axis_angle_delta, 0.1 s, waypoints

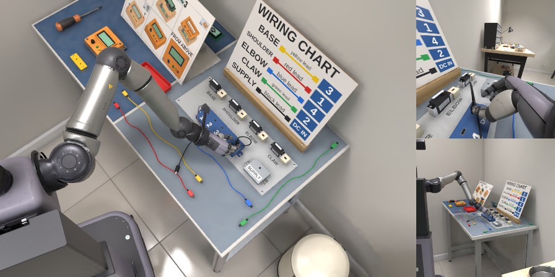R 72 -632 65, 13 -72 -68, -96 -25 9, 14, tips 13 21 105, 13 58 106, 5 37 62, -8 34 56. Base. Camera -395 -319 1286, 38 -18 -91, -38 -93 2

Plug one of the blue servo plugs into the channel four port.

position: 1.3 1.7 2.0; rotation: 0.68 0.02 -0.73 19.7; gripper: 1.4; thumb: 0.0 0.0 0.0; index: -0.1 -0.1 0.0; middle: 0.0 0.0 0.0; ring: 0.0 0.0 0.0
base: 0.0 0.0 0.0
